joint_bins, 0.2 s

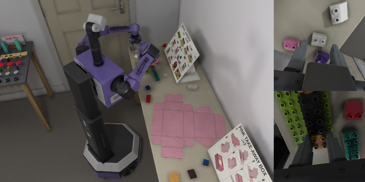R joints 117 -7 46 81 115 64 -14, 477 53 43, 0 -1 -100, 86 -50 0, 30. L joints 83 47 91 77 -62 -102 -44, 588 297 47, 0 0 -100, -96 27 0, 48. Torso joints 682. Base. Camera -523 -1131 1479, 41 53 -74, 76 -65 -5

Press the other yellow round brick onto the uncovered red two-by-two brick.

129 128 129 128 128 129 127 55 127 128 128 127 127 129 127 131 128 128 128 128
